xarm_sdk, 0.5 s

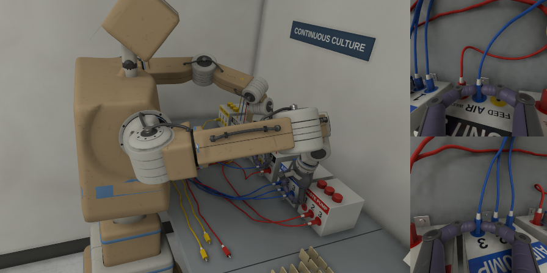R 503 -156 36, 0 28 -96, 1 96 28, 7, tips 0 -13 129, 0 11 130. L 501 17 35, 0 -27 -96, 1 96 -27, 7, tips 0 12 129, 0 -11 130. Base. Camera -67 -773 635, 34 82 -46, 93 -35 7
right.set_servo_cartesian([503.0, -156.1, 35.5, 163.8, 0.1, 179.6])
right.set_gripper_position(47)
right.move_thumb(0.0, -12.7, 129.5)
right.move_index(0.0, 10.9, 130.2)
left.set_servo_cartesian([500.8, 17.2, 34.7, -164.1, 0.1, 179.7])
left.set_gripper_position(44)
left.move_thumb(0.0, 12.4, 128.9)
left.move_index(0.0, -10.8, 130.4)
base.move(0.0, 0.0, 0.0)

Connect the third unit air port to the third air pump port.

right.set_servo_cartesian([501.3, -155.7, 34.9, 163.8, -0.1, 179.8])
right.set_gripper_position(166)
right.move_thumb(0.0, -21.0, 129.4)
right.move_index(0.0, 20.2, 130.2)
left.set_servo_cartesian([499.2, 17.5, 34.2, -164.1, -0.1, 179.7])
left.set_gripper_position(171)
left.move_thumb(0.0, 21.4, 130.2)
left.move_index(0.0, -21.3, 130.4)
base.move(-0.3, 0.1, 0.0)
